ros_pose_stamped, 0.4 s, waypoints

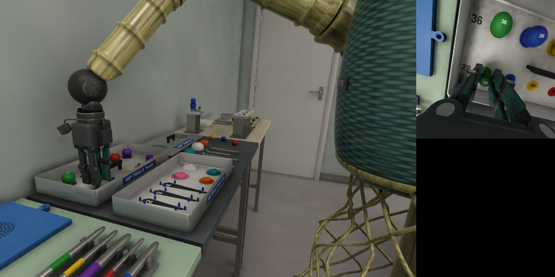R 794 83 54, -1 0 -100, -15 -99 0, 25. Base. Camera 403 613 320, 17 -95 -25, -98 -18 4
pose: {position: {x: 0.7936, y: 0.0834, z: 0.0536}, orientation: {x: 0.997, y: -0.074, z: -0.004, w: 0.002}}
gripper: {position: 0.0245}
base: {forward: 0.0000, left: 0.0000, turn_left: 0.000}

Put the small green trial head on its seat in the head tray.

pose: {position: {x: 0.7943, y: 0.0831, z: 0.0317}, orientation: {x: 0.997, y: -0.074, z: -0.003, w: 0.001}}
gripper: {position: 0.0229}
